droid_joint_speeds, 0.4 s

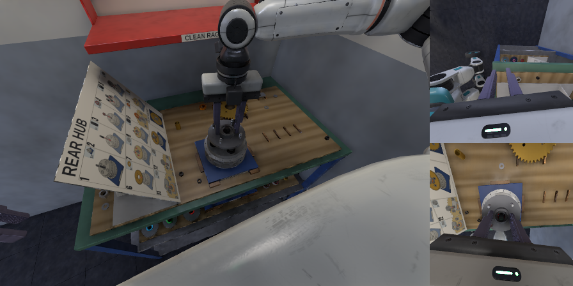R joints 113 46 -109 111 104 -83 -101, 422 -194 157, 0 0 -100, -28 -96 0, 47. L joints 88 78 -80 123 98 -92 -38, 361 315 144, 1 -10 -99, 100 10 0, 27. Torso joints 339. Base. Head -24 52. Camera 139 -30 501, 57 -25 -79, -40 -92 0

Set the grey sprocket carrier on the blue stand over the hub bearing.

[-0.03, 0.00, -0.01, 0.01, -0.03, 0.02, 0.01, 0.71, 0.00, 0.00, 0.00, 0.00, 0.00, 0.00, 0.00, 0.79, 0.000, 0.000, 0.000, 0.000, 0.00, 0.00]
